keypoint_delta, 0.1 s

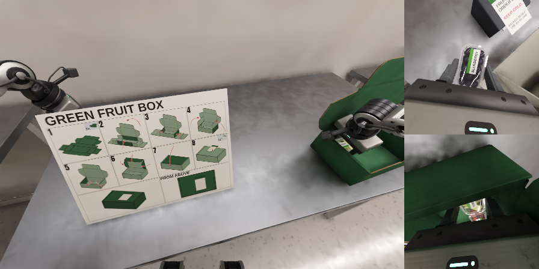R 505 443 345, 37 90 23, -30 -12 95, 58. L -355 359 381, 29 91 28, 76 -4 -65, 58. Base. Head 0 48. Camera 480, 0 74 67, 100 0 0

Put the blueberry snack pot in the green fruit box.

R500502500498500504501501496 L500500500496500503503499497 B500500500
